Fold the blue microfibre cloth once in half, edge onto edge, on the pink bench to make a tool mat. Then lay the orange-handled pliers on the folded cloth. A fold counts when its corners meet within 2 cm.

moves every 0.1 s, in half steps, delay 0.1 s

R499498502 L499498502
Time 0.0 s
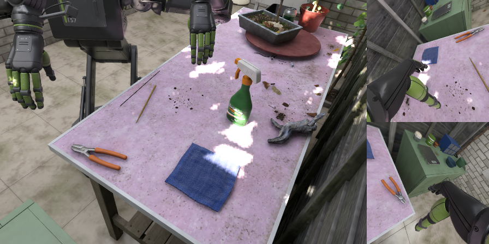C544 R415604380500600500505500400096t515488623i521606624m504606625r487607622l472604602e342574425 L514600432500600500495500600096t515512623i521394624m504394625r487393622l472396602e543593510

hold
Le498516490
Le496526480
Le494530473
R496498502 L497498503e494532476
Le493534475
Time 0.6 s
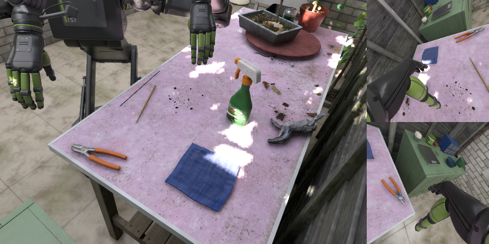C544 R415604380499600500505500400096t515488623i521606624m504606625r487607622l472604602e342574425 L514600431500600500495500600096t515512623i521394624m504394625r487393622l472396602e542598507

Le489536467
Le486536461
R499498502
hold
hold
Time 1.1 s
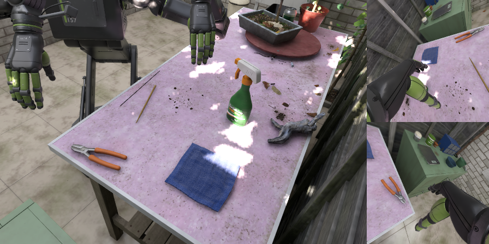C544 R415604380499600500505500400096t515488623i521606624m504606625r487607622l472604602e342574425 L513600431500600500495500600096t515512623i521394624m504394625r487393622l472396602e540606499

hold
hold
L494506489500494500500t500496501i500504501m500505500r500505500l500503502e503490505
L487516473500488500500t500489501i500512501m500512500r500512500l500509505e506480505
L480528453500482500500i500514501m500512500r500512500e507472495
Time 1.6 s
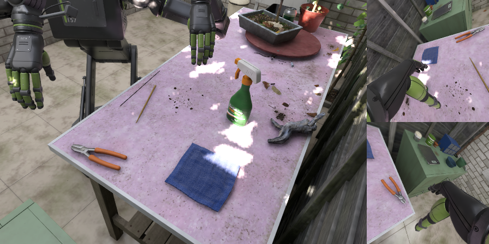C544 R415604380499600500505500400096t515488623i521606624m504606625r487607622l472604602e342574425 L513601431500600500493500600096t515511623i521395625m504395625r487394622l472396603e540605500

L476536439500478500500t500487500i500512500m500512500r500512500l501509504e501482472
L474544427500472500500t500488500i500511500m500512500r500512500l501510503e489506443
L472546420498470499500t500487500i500511500m500512500r500512500l501510502e473530418
L472548417498468499500t500487500i500511500m500512500r500512500l500514501e461542410
L477550416498468499500t500488500i500511500m500512500r500512500l500512500
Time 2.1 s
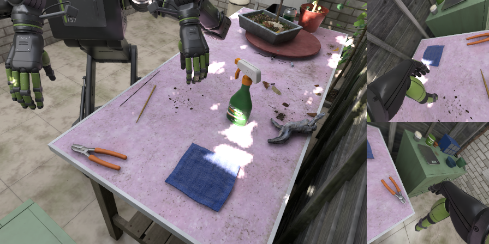C544 R415604380499600500505500400096t515488623i521606624m504606625r487607622l472604602e342574425 L507611413500600501472499596061t515492624i521416626m504415625r488415622l473413609e538604488

L490548414498466499500t500490500i500512500m500512500r500512500l500511500
L501546413498466499500t500491500i500512500m500512500r500512500l500511500
L513544416498466499500t500491500i500506500m500505500r500505500l500505500
L521542418498464499500t500497500i500504500m500505500r500505500l500505500
L531540419497464500500t500497500r500502500
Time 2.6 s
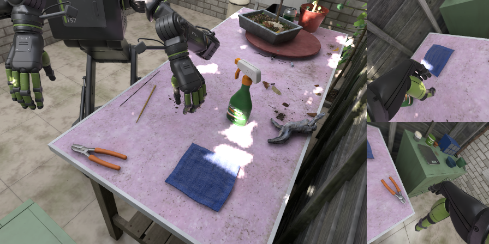C544 R415604380499600500505500400096t515488623i521606624m504606625r487607622l472604602e342574425 L506625390500600501444499583029t515476624i521433626m504432625r488432622l473430609e526612468

L539538419497464500500i500503499m500501499
L539540422498466499500t500493498i500505498m500502499
L535544427500470500500t500498500i500501500m500501500
L527550436498474499500t500495499i500502500m500502500
L519552445498480499500t501493499i500503500m500502500
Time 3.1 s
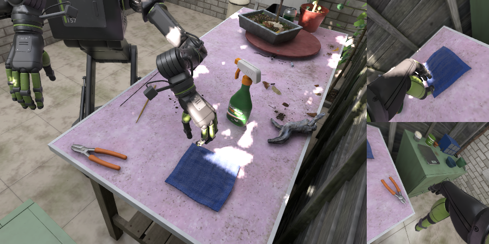C544 R415604380499600500505500400096t515488623i521606624m504606625r487607622l472604602e342574425 L515636367500600501421499561019t515470624i521437624m504435625r488434622l473432609e513612453

L509546463498488499500t500501500i500498500m500499500
L503532479
L499518492499498502500
L500506497499498502500t500503501
hold
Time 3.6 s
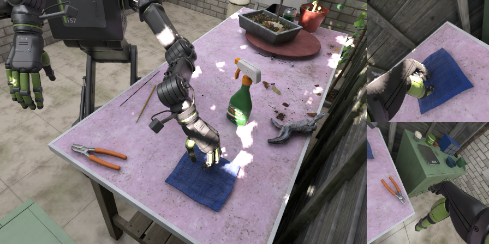C544 R415604380499600500505500400096t515488623i521606624m504606625r487607622l472604602e342574425 L517647358500600501415500552021t515470624i521435625m504435625r488434622l473432609e504611447

hold
L497498503
hold
L497498503
L495506509
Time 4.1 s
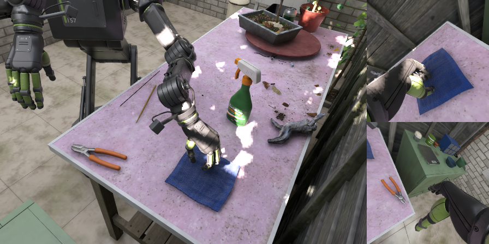C544 R415604380499600500505500400096t515488623i521606624m504606625r487607622l472604602e342574425 L517647357500600500415500552023t515472625i521435625m504434625r488434622l473432609e504611446

L492518515498502499500
L495522512
L498516506
L497508503
hold
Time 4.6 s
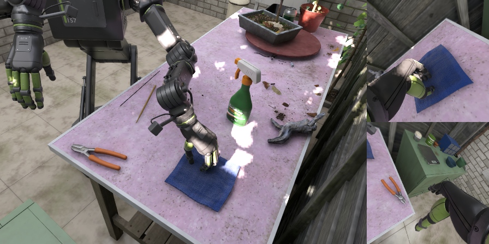C544 R415604380499600500505500400096t515488623i521606624m504606625r487607622l472604602e342574425 L517651359500600499415501553023t515472624i521435625m504435625r488434622l473432609e505615449

hold
L489504512
L483502522i500500501m500500501
L478502528
L475502531t499502500
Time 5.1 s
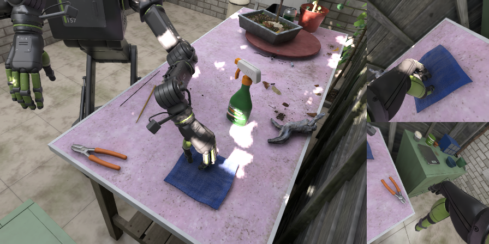C544 R415604380499600500505500400096t515488623i521606624m504606625r487607622l472604602e342574425 L515651361500600499415501553021t516470624i521434625m504434625r488434622l473432609e506616450

L475502534i500501500m500501500
L475504534
L474504533
L475504531
L477504530503500500500i500501499
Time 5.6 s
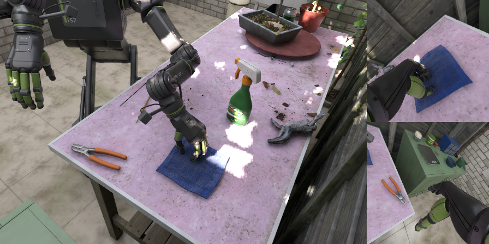C544 R415604380499600500505500400096t515488623i521606624m504606625r487607622l472604602e342574425 L509651369500600499415501553022t515471624i521434626m504435626r488434622l473432609e509621455

L479502527t500502501
L486490517i500501499
L496476505
L515468486
L531470471t500499500i500499501
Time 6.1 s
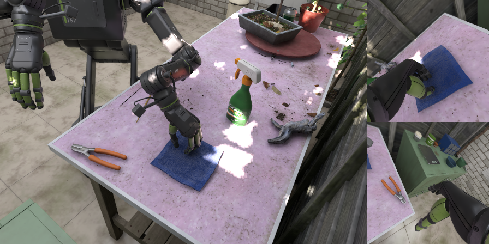C544 R415604380499600500505500400096t515488623i521606624m504606625r487607622l472604602e342574425 L506649374500600500415500553023t515473625i521436625m504435626r488434622l473432609e510622457

L544478459
L552488453
L552492453
L548492457
L536492468
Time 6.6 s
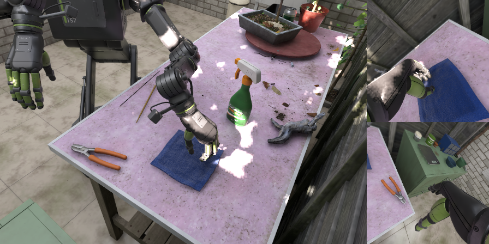C544 R415604380499600500505500400096t515488623i521606624m504606625r487607622l472604602e342574425 L518645362500600501415500553023t515472625i521435626m504435626r488434622l473432609e507614450

L523494480
L511496488
L505496497
hold
hold
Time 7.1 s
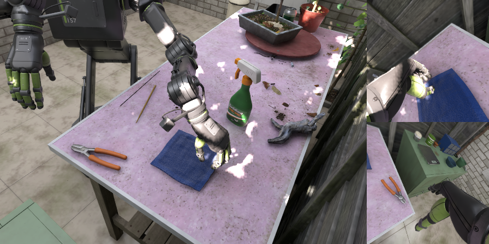C544 R415604380499600500505500400096t515488623i521606624m504606625r487607622l472604602e342574425 L524644357500600500415500553023t515472625i521435626m504435626r488434622l473432609e504609446

L499498502499500502500
hold
hold
L497496503
hold
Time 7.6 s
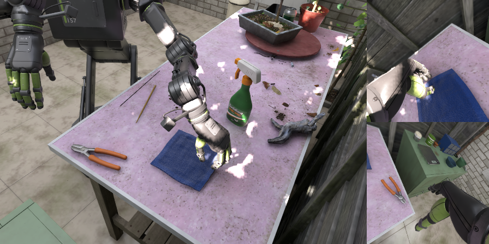C544 R415604380499600500505500400096t515488623i521606624m504606625r487607622l472604602e342574425 L524644356500600500415500553023t515472625i521435626m504435626r488434622l473432609e505609446

L499502502
L499514502501502498500
L499524502501504498500
L499524502498504499500
L497520503
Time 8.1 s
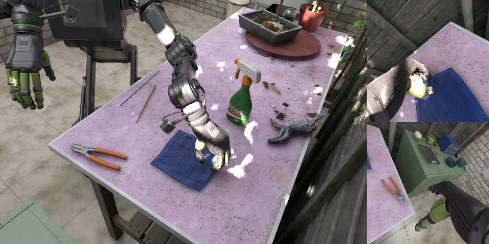C544 R415604380499600500505500400096t515488623i521606624m504606625r487607622l472604602e342574425 L524648356500600500416500554023t515472625i521435626m504435626r488434622l473432609e504610446

L499514502
L499508502
hold
L497504503m500499500
hold
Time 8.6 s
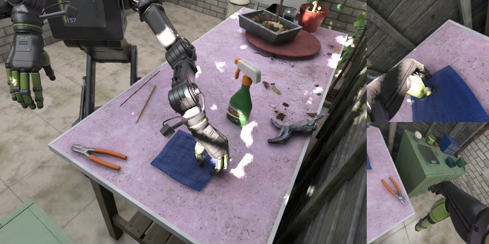C544 R415604380499600500505500400096t515488623i521606624m504606625r487607622l472604602e342574425 L524651356501600499416501555022t515472625i521435626m504435625r488434622l473432609e504612447

Lt500499499i500500499
Lt500493500i500506500m500505500r500505500l500505500
Lt500494500
Lm500505500r500505500l500505500
Lt500494500i500507500m500505500r500505500l500505500
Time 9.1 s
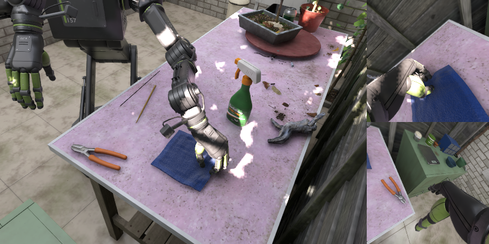C544 R415604380499600500505500400096t515488623i521606624m504606625r487607622l472604602e342574425 L524651356501600499416501555015t515469625i521438626m504438625r488437622l472436609e504612447

Lt500494499i500507499m500505500r500505500l500505500
Lt500494499i500507499m500505500r500505500l500505500
Lt501494499i500507499m500505500r500505500l500506500
Lm500505500r500505500l500506500
Lt501495500i500506499m500505500r500506500l500506500
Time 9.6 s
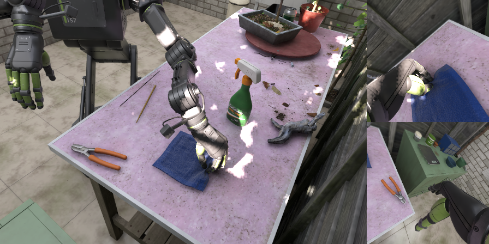C544 R415604380499600500505500400096t515488623i521606624m504606625r487607622l472604602e342574425 L524651356501600499416501555002t514463625i521446626m504445625r488445622l472443609e504612447

Lt500499500i500502500m500506500r500506500l500506500
Lm500506499r500505500
Lt501491497i499506498m500503498
L497504503t501484495i499509497m500503498
Lt502480493i499511496m500504497
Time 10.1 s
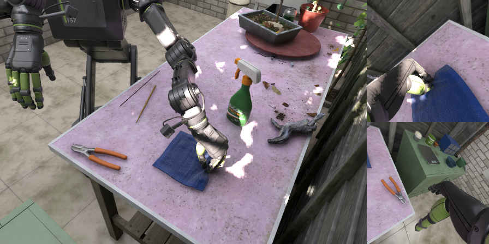C544 R415604380499600500505500400096t515488623i521606624m504606625r487607622l472604602e342574425 L524651356501600499416501555000t515464625i521448626m504450626r487452622l472451610e504612447

hold
Li499510496
L496496502m501504498
L493482505
L491468508500500497500
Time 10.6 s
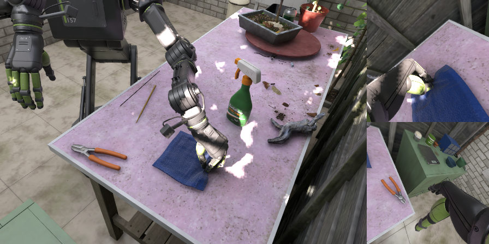C544 R415604380499600500505500400096t515488623i521606624m504606625r487607622l472604602e342574425 L524651356501600500416501555000t515463625i521450626m503450625r487453622l472452609e504612447

L489456509497500495500e513488503
L489458509
L492466506
L495478503498500499500
L496488502
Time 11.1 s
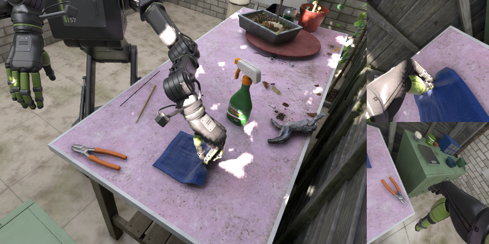C544 R415604380499600500505500400096t515488623i521606624m504606625r487607622l472604602e342574425 L522642358503600498416503555000t515463625i521450626m504450625r487453622l472452609e507610448

L497494503
hold
L499496502
hold
hold
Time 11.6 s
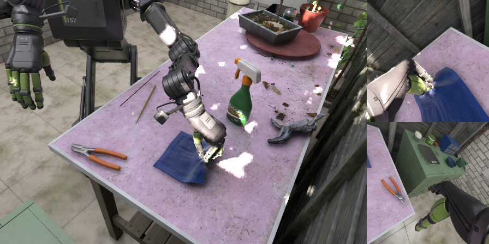C544 R415604380499600500505500400096t515488623i521606624m504606625r487607622l472604602e342574425 L522641358503600498416504555000t515463625i521450626m504450625r487453622l472452609e507610448

hold
hold
L496494505
hold
hold
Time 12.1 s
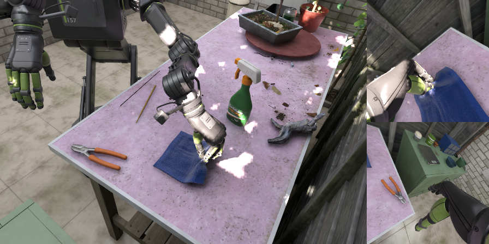C544 R415604380499600500505500400096t515488623i521606624m504606625r487607622l472604602e342574425 L522641358503600498416504555000t515463625i521450626m504450625r487453622l472452609e507610448

L499496502
hold
hold
hold
hold
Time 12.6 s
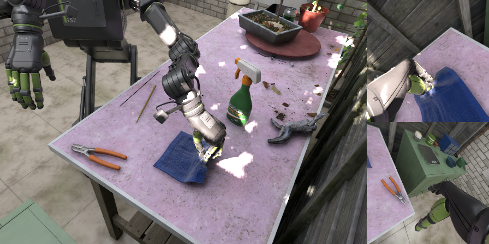C544 R415604380499600500505500400096t515488623i521606624m504606625r487607622l472604602e342574425 L522640358503600498416504555000t515463625i521450626m504450625r487453622l472452609e507610448

L481482513497500495500
L465468525494500489500
L454464534492500485500
L447470539490500484500
L445488539490500484500
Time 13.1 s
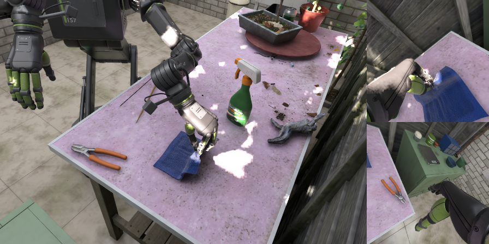C544 R415604380499600500505500400096t515488623i521606624m504606625r487607622l472604602e342574425 L516635362510599493417512554000t515463625i521450626m504450625r487453622l472452609e509612451

L445506539489500482500
L450522536492500482500
L455532530492500485500
L462536525492500485500
L470538522492500488500
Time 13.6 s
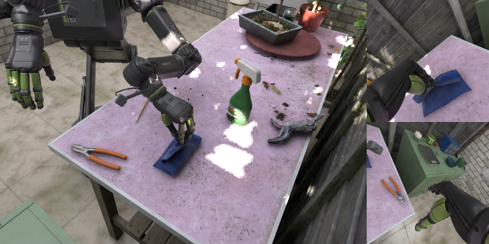C544 R415604380499600500505500400096t515488623i521606624m504606625r487607622l472604602e342574425 L503638372525595483420530552000t515463625i521449626m504450625r487453622l472452609e510621456

L476534516495500490500
L481526513497500492500
L488512508
L495504503
L499498502
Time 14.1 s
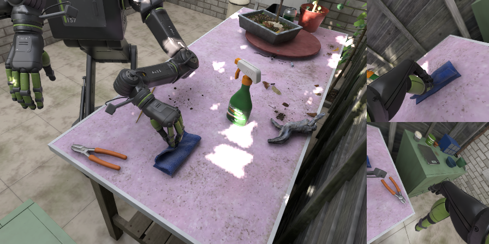C544 R415604380499600500505500400096t515488623i521606624m504606625r487607622l472604602e342574425 L498646375533592479423539550000t515463625i521449626m504450625r487453622l472452609e508626459

hold
Ll500499500
L497496503t501490496i500499500m500497499r499493501l499494501
L496494505t500506499i500487501m500489500r499481501l498481501
L495494503t500517499i500479500m500477501r499477501l500475500
